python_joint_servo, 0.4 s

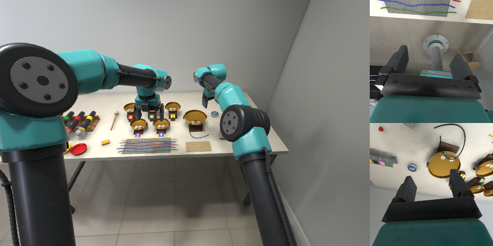R joints -18 64 38 -22 74 -11, 852 -79 1032, 19 2 -98, -52 85 -8, 75. L joints -14 29 94 -22 64 25, 627 210 1082, 0 0 -100, 0 -100 0, 94. Camera 56 7 1513, 78 6 -63, 8 -100 0
right.servo_j([-0.314, 1.125, 0.659, -0.382, 1.288, -0.186])
right.gripper.move(0.075)
left.servo_j([-0.252, 0.505, 1.637, -0.378, 1.119, 0.439])
left.gripper.move(0.094)

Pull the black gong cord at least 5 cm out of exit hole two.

finish()
